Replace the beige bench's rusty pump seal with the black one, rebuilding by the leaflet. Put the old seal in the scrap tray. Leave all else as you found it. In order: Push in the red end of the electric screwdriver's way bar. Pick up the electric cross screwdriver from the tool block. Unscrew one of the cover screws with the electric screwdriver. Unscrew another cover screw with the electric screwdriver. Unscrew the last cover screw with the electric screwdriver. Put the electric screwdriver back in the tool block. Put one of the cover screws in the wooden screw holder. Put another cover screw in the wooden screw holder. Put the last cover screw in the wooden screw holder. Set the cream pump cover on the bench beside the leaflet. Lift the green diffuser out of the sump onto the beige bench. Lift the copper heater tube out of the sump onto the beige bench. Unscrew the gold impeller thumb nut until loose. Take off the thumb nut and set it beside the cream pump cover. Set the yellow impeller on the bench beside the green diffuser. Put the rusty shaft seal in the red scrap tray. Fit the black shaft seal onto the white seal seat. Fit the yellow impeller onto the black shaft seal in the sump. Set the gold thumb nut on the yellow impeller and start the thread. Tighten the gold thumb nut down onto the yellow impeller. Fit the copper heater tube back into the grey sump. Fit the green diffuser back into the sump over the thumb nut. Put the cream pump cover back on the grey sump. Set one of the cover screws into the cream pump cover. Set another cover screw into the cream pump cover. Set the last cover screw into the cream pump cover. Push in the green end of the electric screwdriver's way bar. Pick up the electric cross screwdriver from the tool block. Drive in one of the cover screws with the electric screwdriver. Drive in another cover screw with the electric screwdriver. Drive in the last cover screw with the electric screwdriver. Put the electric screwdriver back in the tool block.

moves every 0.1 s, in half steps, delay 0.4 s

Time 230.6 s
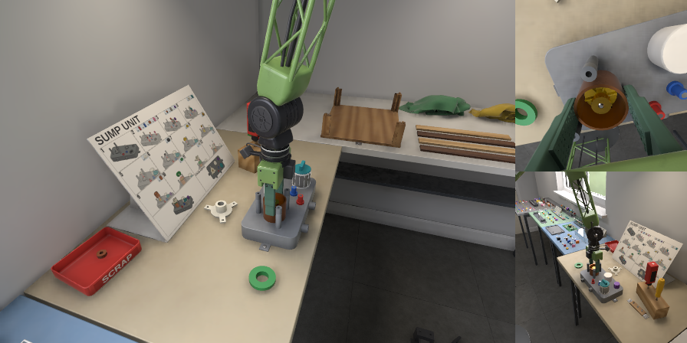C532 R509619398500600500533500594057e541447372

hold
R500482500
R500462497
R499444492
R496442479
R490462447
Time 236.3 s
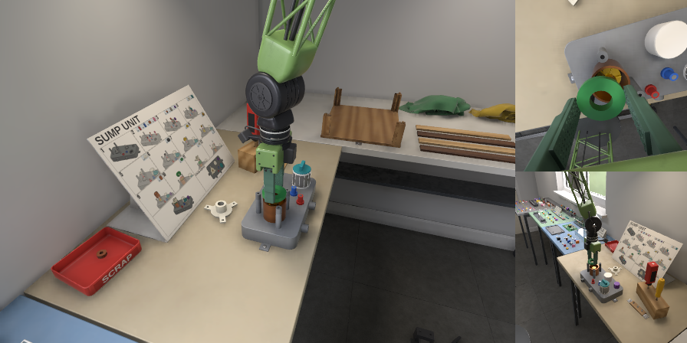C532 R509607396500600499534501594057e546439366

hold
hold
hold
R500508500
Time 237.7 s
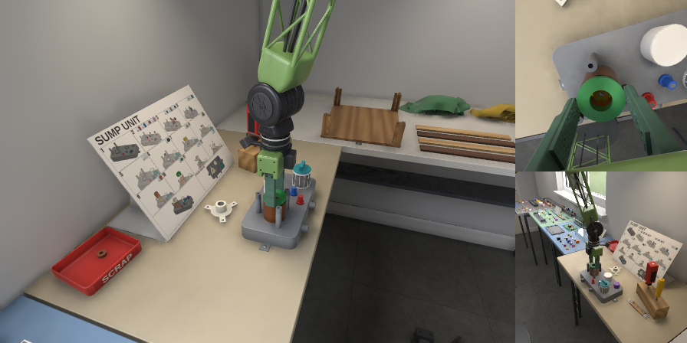C532 R509612398500600500534500594057e544443369

R498504499
hold
R501504498
hold
R502504501
R500504500500498500500
R499504502
R500504500500500500500
hold
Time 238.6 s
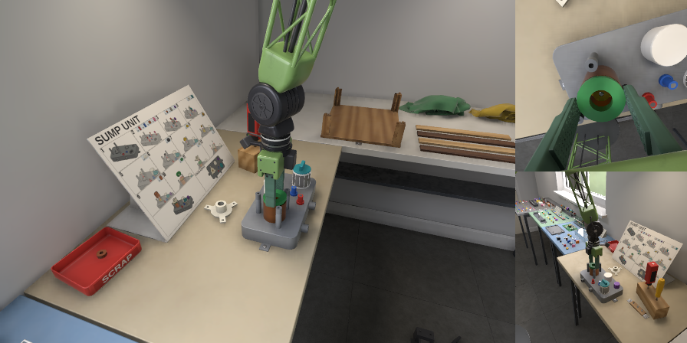C532 R509612398500600500534500594057e544443369

R500504500
hold
hold
hold
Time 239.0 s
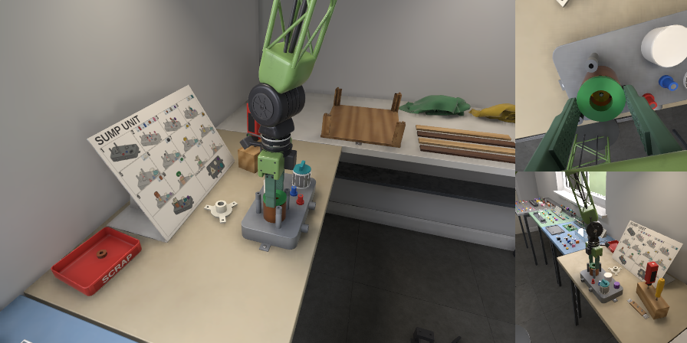C532 R509613398500600500533500594057e544443369

R500502500500500500514
hold
R500502500
hold
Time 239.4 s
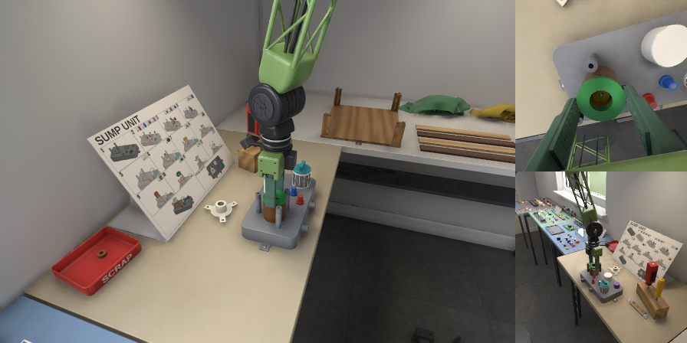C532 R509613398500600500533500594057e544443370

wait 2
R497478500
R488460506500500500474
R458470518
R423498534
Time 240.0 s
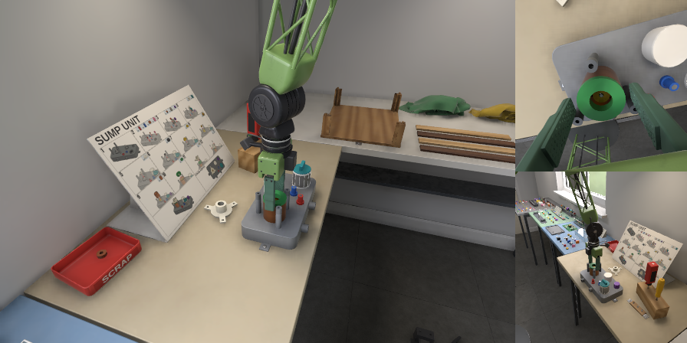C532 R509613398500600500533500594071e544443370

R405514540
R405514540
R405520540
R409530538
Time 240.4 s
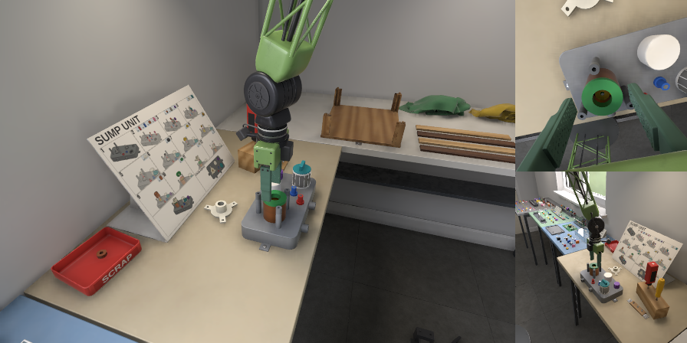C532 R505607400499600500533500594062e545440367

R431544530
R455558518
R477562510
R493550502
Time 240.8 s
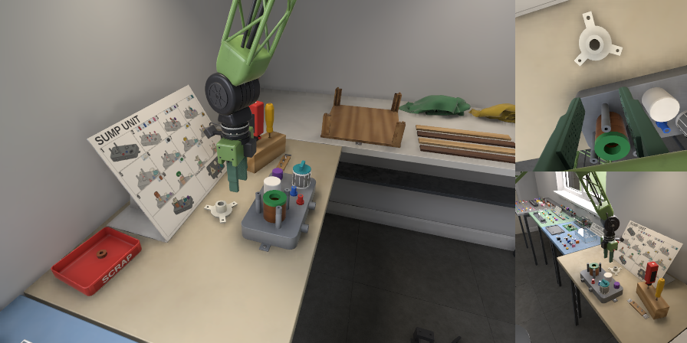C532 R484611409500600500533500594045e535451370

R502526501
hold
R500500500
hold
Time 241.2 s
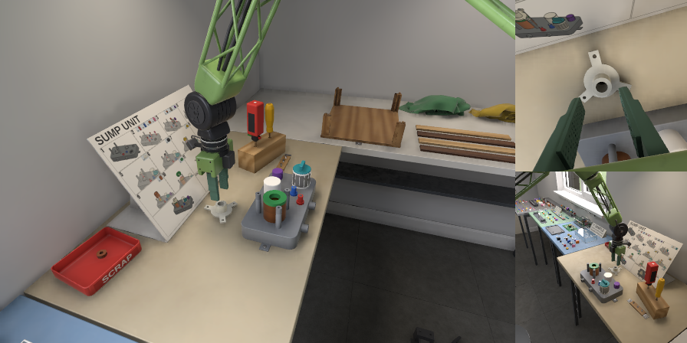C532 R473623413500600500533500594045e526464374

hold
hold
hold
R500518500
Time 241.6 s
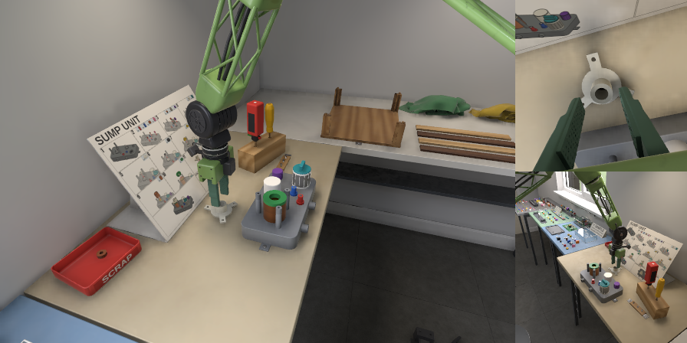C532 R473626413500600500533500594045e525466375

R499534502
R499538502
R502530501
R503518500
R500506500
hold
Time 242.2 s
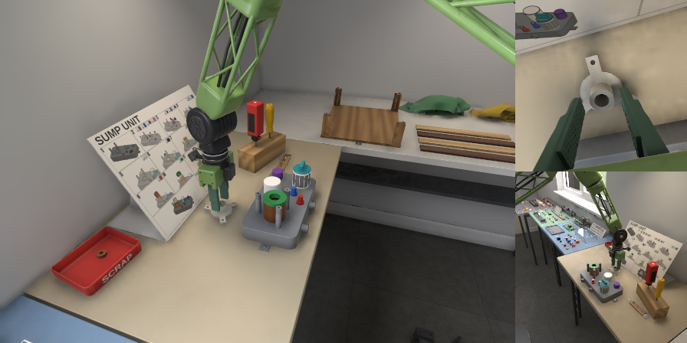C532 R473631414500600500533500594045e524469376

R500500500500500500475
hold
hold
hold
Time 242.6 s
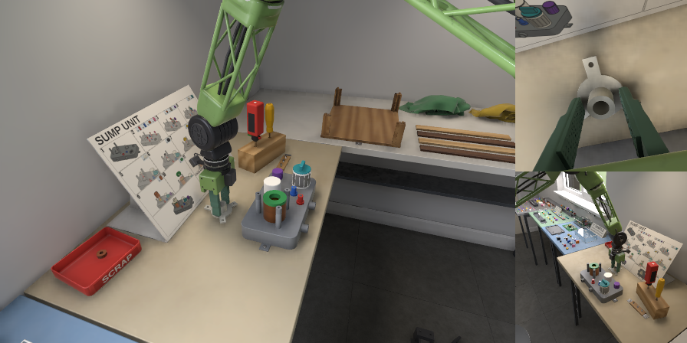C532 R473634414500600500533500594045e522472377

hold
hold
hold
hold
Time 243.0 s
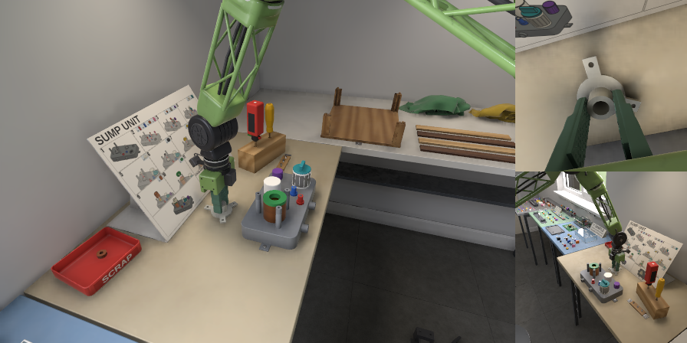C532 R473634414500600500533500594029e522472377

R500476500
R500452500
R501430498
R504424498
R515418494
R530422488
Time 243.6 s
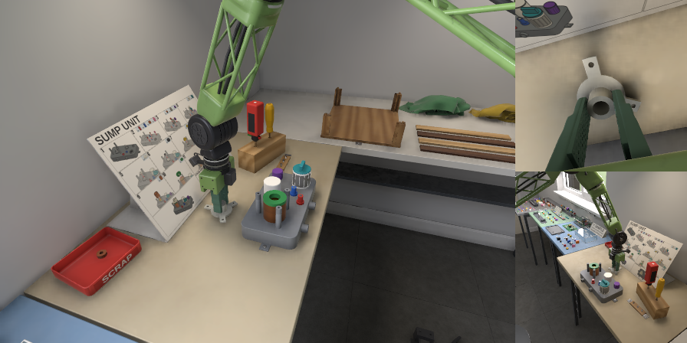C532 R473632414500600500533500594029e523471377

R550438478
R570454468
R585470462
R592486460
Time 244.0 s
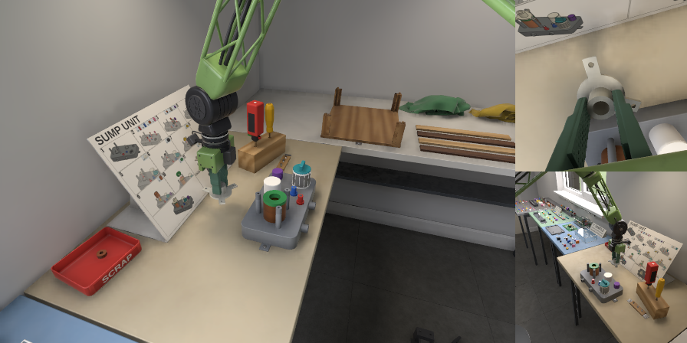C532 R475615413499600500533500594029e530459372

R592494460
R588498462
R564508473
R537520485
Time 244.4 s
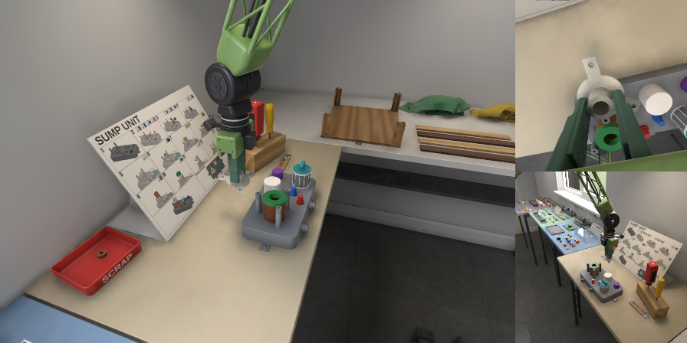C532 R489605407499600500533500594029e540445367

R514518495
hold
hold
hold
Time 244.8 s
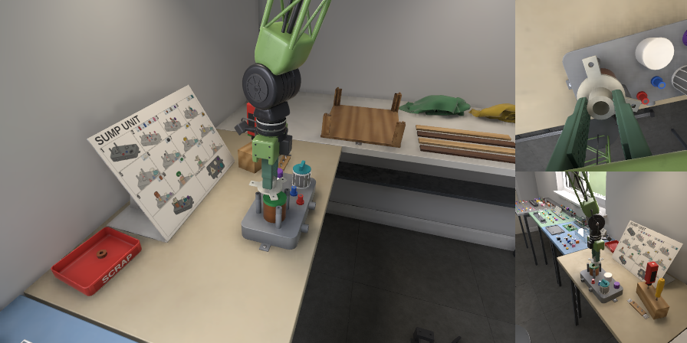C532 R508604399499600500533500594029e547438366

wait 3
R501508498500502500500
R501516498
R500516500
R500512500
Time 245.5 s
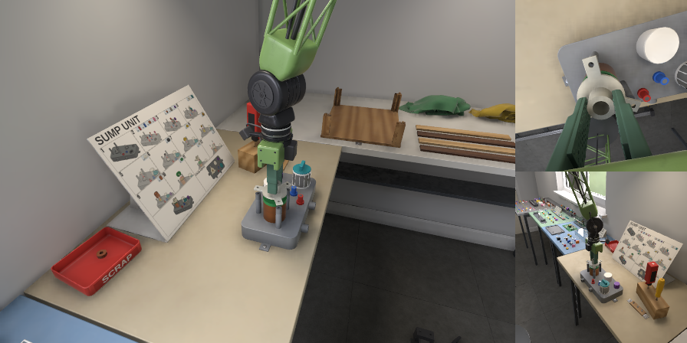C532 R509607398500600500533500594029e547439367

hold
R500502500
hold
hold
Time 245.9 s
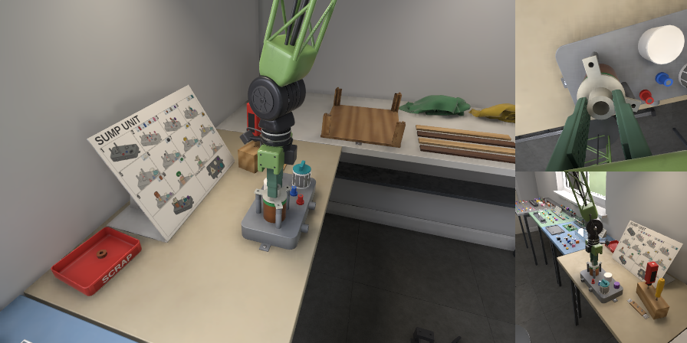C532 R509610398500600500534500594029e546440368

R500500500500500500516
hold
hold
hold
hold
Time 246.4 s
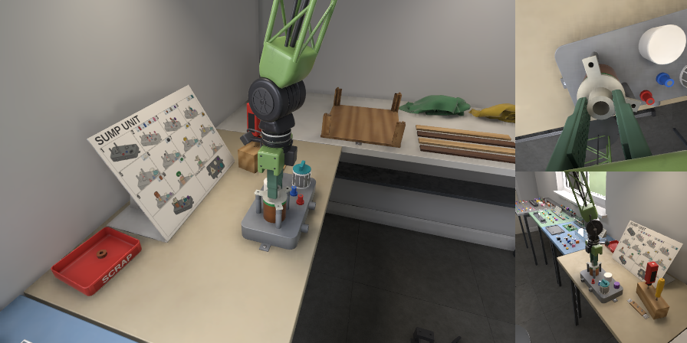C532 R509610398500600500534500594029e545441368

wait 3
R500482500
R499462502
R503444510
R503444525500500500474
R507474553
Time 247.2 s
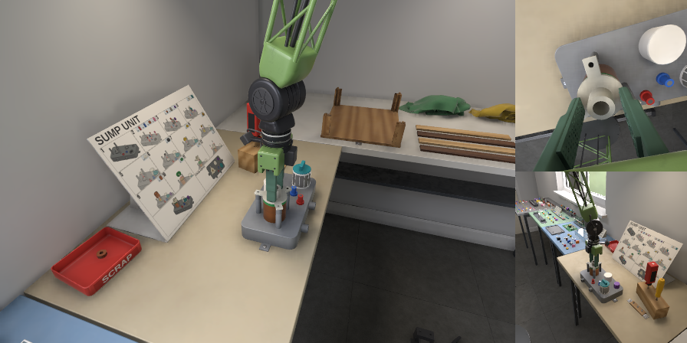C532 R509610398500600500534500594045e545441368

R509512580
R509534593
R512536593
R513536591
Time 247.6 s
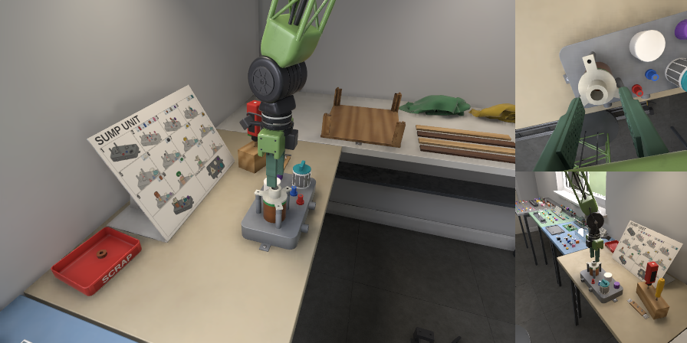C532 R510599401500600500534500594044e551434365

R510538591
R510538591
R510536591
R511538590
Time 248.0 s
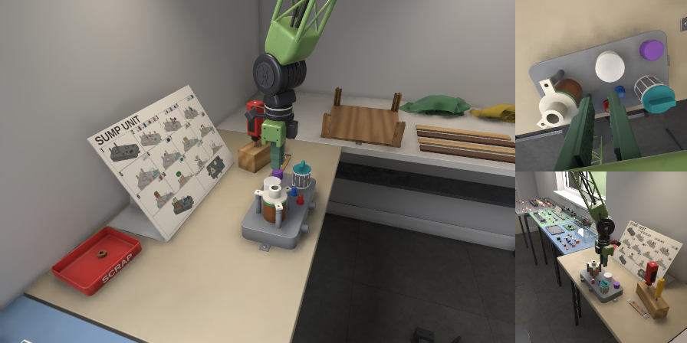C532 R512604420500600500534500594019e553441378

R511538590
R510536591
R510536589
R511540584
